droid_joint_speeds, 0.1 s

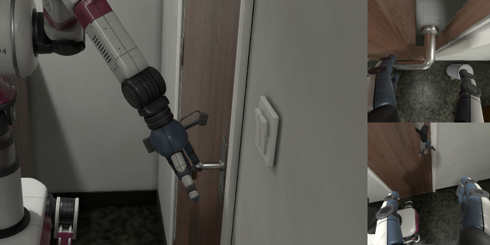R joints 146 64 48 127 -20 -32 31, 440 -95 1170, 14 89 -44, 99 -16 0, 126, tips 0 -75 145, 23 74 147, 0 74 147, -23 74 147. L joints 140 -2 -33 104 12 -16 148, 534 526 985, 18 45 -88, 98 -7 17, 126, tips 0 76 145, 23 -75 146, 0 -83 143, -23 -74 147. Torso joints 205. Camera 1606 344 1623, -90 13 -42, 13 99 4

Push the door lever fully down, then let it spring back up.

[0.01, 0.02, -0.01, 0.01, -0.01, 0.00, 0.01, 0.00, 0.000, 0.000, 0.000, 0.000, 0.000, 0.000, 0.000, 0.000, 0.000, 0.000, 0.000, 0.000, 0.18, -0.04, -0.03, 0.16, -0.02, -0.01, -0.06, 0.08, 0.000, 0.000, 0.000, 0.000, 0.000, 0.000, 0.000, 0.022, 0.001, 0.000, 0.000, 0.000, 0.000]
